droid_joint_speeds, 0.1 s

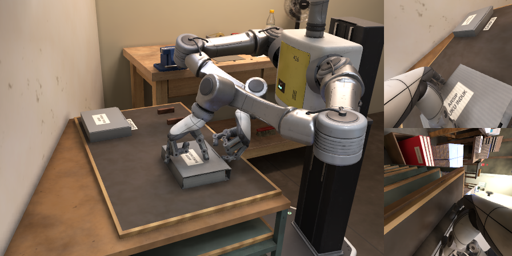R joints 93 12 -96 123 23 -76 24, 459 218 49, 82 -5 -57, -13 96 -27, 29, tips 15 20 122, 16 83 124, 7 47 80, -11 43 71. L joints 57 74 -56 133 61 -75 62, 568 251 58, -14 3 -99, -97 20 15, 70, tips 9 7 133, 17 -111 135, 7 -47 80, -11 -43 71. Torso joints 624. Base. Camera 779 1190 605, -21 -88 -42, -97 23 2

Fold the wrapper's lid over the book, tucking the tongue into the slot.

[0.00, 0.00, -0.01, 0.00, -0.01, 0.00, 0.00, 0.72, 0.000, 0.000, 0.000, 0.008, -0.010, -0.003, 0.000, 0.000, 0.000, 0.000, 0.000, 0.000, 0.00, -0.01, 0.00, 0.00, -0.01, 0.00, 0.00, 0.30, -0.004, 0.018, -0.001, -0.011, -0.006, 0.002, 0.000, 0.000, 0.000, 0.000, 0.000, 0.000, 0.002, 0.000, 0.000, 0.00]
